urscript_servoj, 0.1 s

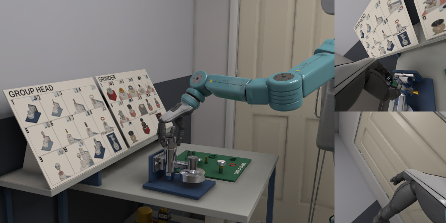R joints -45 14 57 144 59 -8 66, 311 -464 362, 94 33 -1, 32 -89 32, 96, tips 15 -12 123, 21 106 124, 4 106 125. L joints 18 72 -12 93 38 -77 68, 452 598 149, -1 0 -100, -54 -84 0, 21, tips 16 -22 124, 15 -72 125, 7 -43 71. Torso joints 340. Base. Camera -304 1555 485, 62 -76 -19, -78 -63 1
servoj([-0.7881, 0.2525, 0.9879, 2.5057, 1.0261, -0.1368, 1.1591]) # right
rq_move(0) # right
set_thumb([0.015, -0.012, 0.123]) # right
set_index([0.021, 0.106, 0.124]) # right
set_middle([0.004, 0.106, 0.125]) # right
servoj([0.3116, 1.2489, -0.2139, 1.6302, 0.6632, -1.3357, 1.1804]) # left
rq_move(200) # left
set_thumb([0.016, -0.022, 0.124]) # left
set_index([0.015, -0.072, 0.125]) # left
set_middle([0.007, -0.043, 0.071]) # left
set_torso([0.340])
set_base([0.000, 0.000, 0.0000])

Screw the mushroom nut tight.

servoj([-0.7867, 0.2521, 0.9883, 2.5056, 1.0255, -0.1383, 1.1595]) # right
servoj([0.0272, 1.4317, -0.0926, 1.6147, 0.9544, -0.9281, 0.8332]) # left
rq_move(241) # left
set_thumb([0.015, -0.034, 0.122]) # left
set_index([0.017, -0.060, 0.122]) # left
set_middle([0.007, -0.043, 0.069]) # left
set_base([0.000, 0.000, 0.0001])
